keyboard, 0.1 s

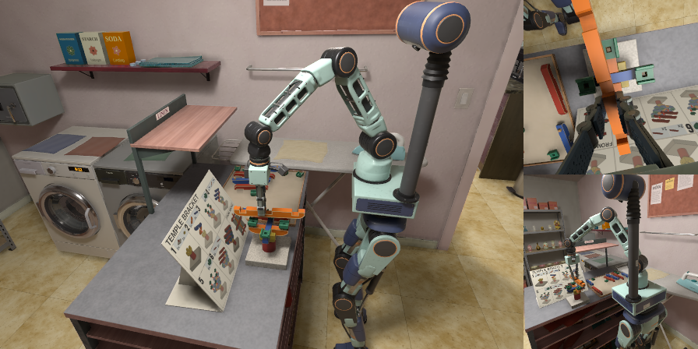R -21 643 881, 1 100 1, -12 1 -99, 19. Base. Camera 844, -2 50 87, 100 3 0

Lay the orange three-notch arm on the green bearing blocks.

> a1 s3 e1 x9
